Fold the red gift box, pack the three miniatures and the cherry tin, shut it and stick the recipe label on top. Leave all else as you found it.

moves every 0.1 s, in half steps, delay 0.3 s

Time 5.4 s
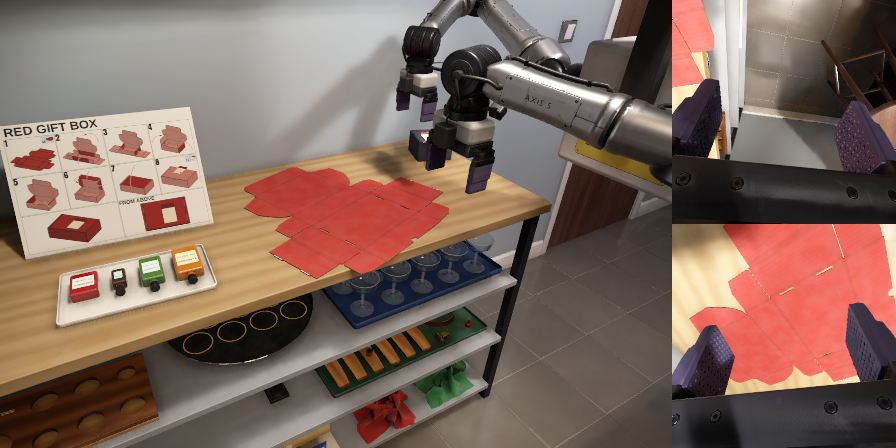C532 R555598549500600500549500413094e602529612 L555589431500600500549500413094e620556383

hold
B501500498
B503500493
B506500486
B510500479
B514500472
B517501466
B521502459
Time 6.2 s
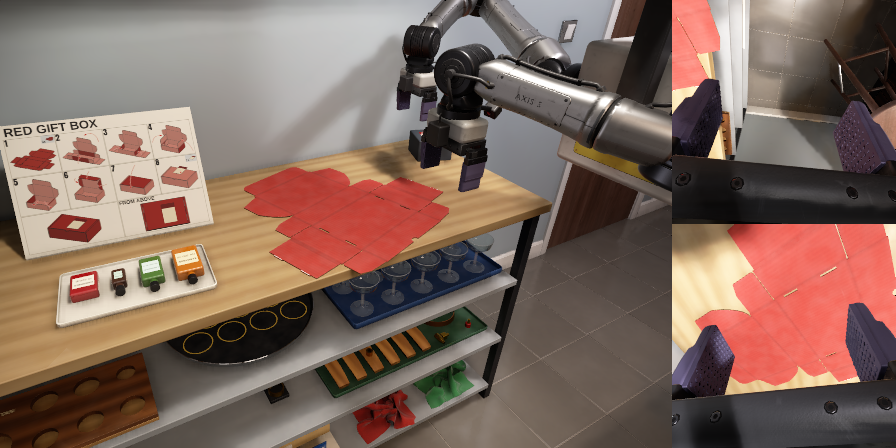C532 R555598553500600500546500411094e605529614 L551589435500600500546500411094e613556384

B525502453
B528503447
B531505442
B534507437
B537509433
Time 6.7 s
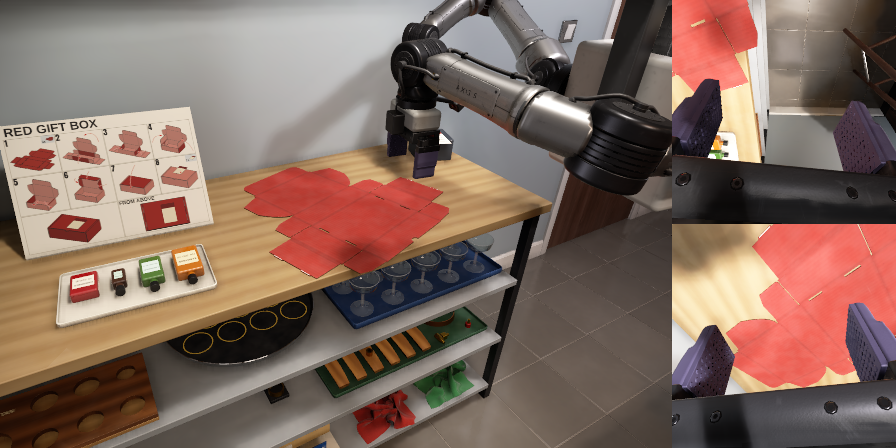C532 R556598565500600500531500405094e615529617 L533589450500600500531500405094e586556389

B540512429
B543516426
B544519423
B545522420
B545526418
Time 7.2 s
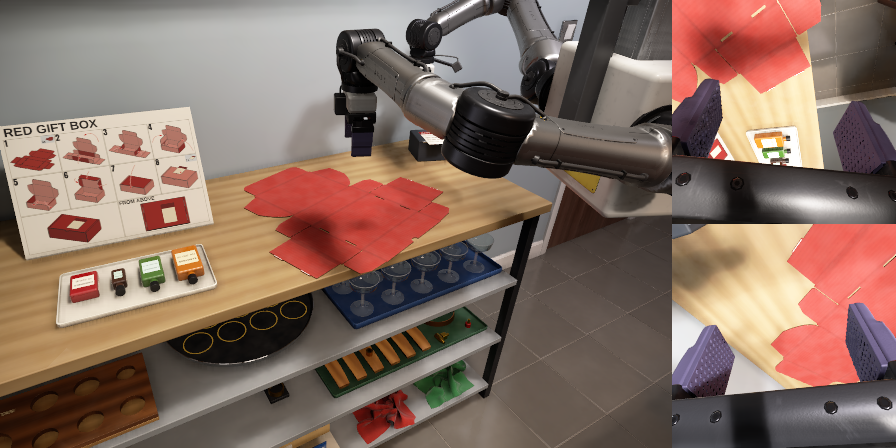C532 R562598580500600500505500400094e632529614 L509589474500600500505500400094e545556402

B544529417
B542532417
B540535417
B538537417
B535539418
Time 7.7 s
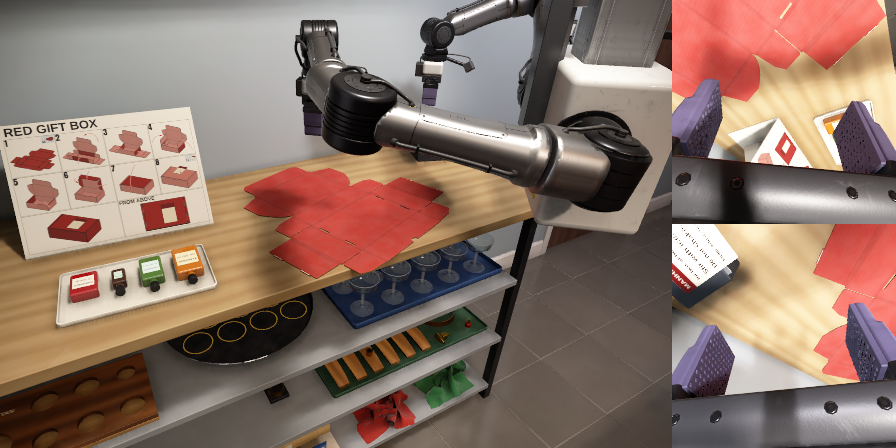C532 R574598586499600500474500404094e652529597 L491589502500600500474500403094e503556422

B531540419
B527539422
B524539425
B520537429
B516535433
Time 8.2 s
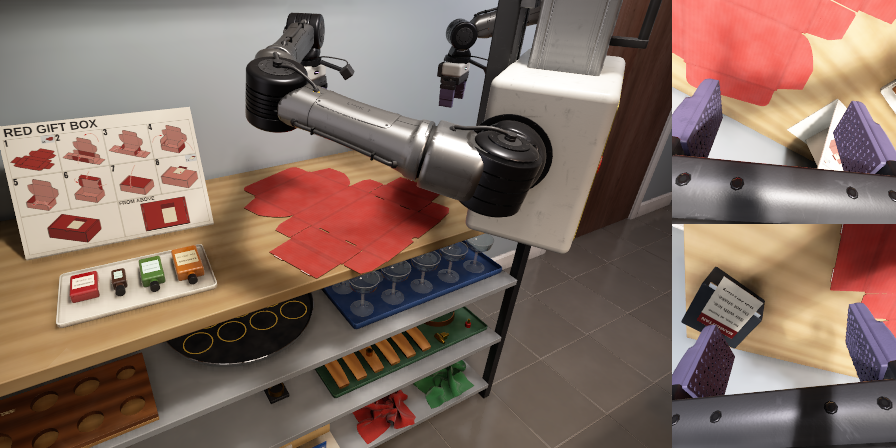C532 R590598580500600500445500416094e668529567 L485589525500600500445500416094e473556446

B512533437
B510531442
B508528447
B506524453
B504520458
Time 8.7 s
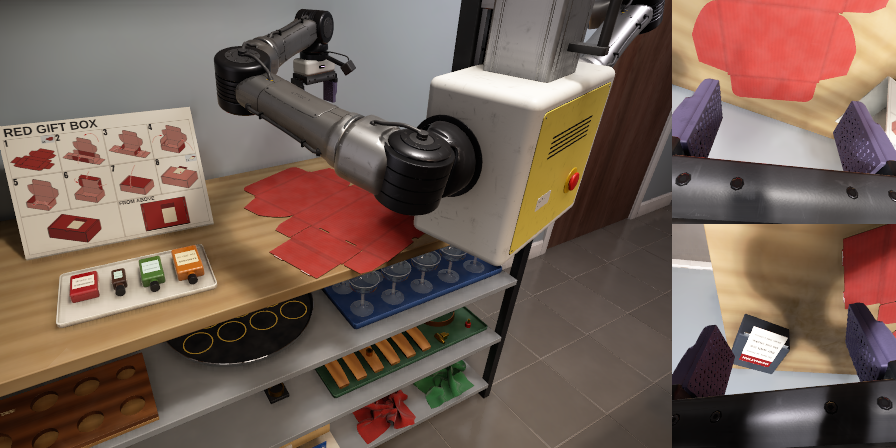C532 R606598566500600500426500433094e678529535 L491589539500600500426500432094e458556466

B502517465
B502514472
B502510478
B500507485
B500504492
